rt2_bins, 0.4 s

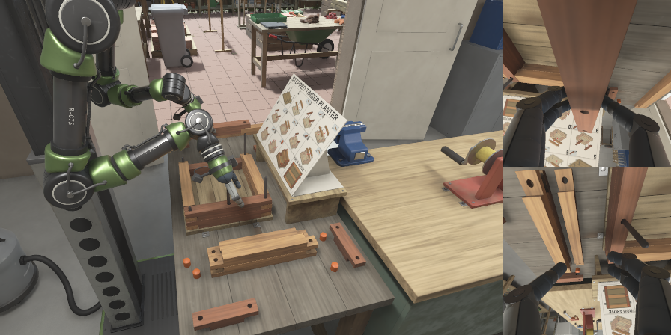R 366 -240 1027, 38 1 -93, -2 100 0, 60, tips 0 -39 145, 12 38 147, -12 38 147. L 342 148 1045, 50 -8 -86, 4 100 -7, 31, tips 0 24 144, 12 -25 146, -12 -25 147. Base. Camera 230 -921 1626, 21 78 -59, 97 -25 1

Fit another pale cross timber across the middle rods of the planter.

0 159 71 80 126 180 123 134 128 128 128 128 128 128 128 128 128 128 128 128 128 128 128 222 128 128 128 128 128 128 128 128 128 128 128 128
